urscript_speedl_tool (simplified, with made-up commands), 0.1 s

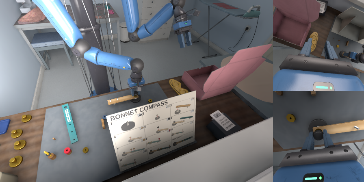R 21 619 528, 0 100 0, -94 0 -35, 32. L 303 343 674, 32 79 -52, -85 0 -53, 45. Base. Camera 689, 3 75 66, 100 -4 0

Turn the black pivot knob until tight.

right: speedl(in_tool([0.000, 0.000, 0.006, 0.00, 0.00, 2.24]), a=5)
right: rq_move(188)
left: speedl(in_tool([0.000, 0.000, 0.000, 0.00, 0.00, 0.00]), a=5)
left: rq_move(134)
set_base([0.000, 0.000, 0.00])
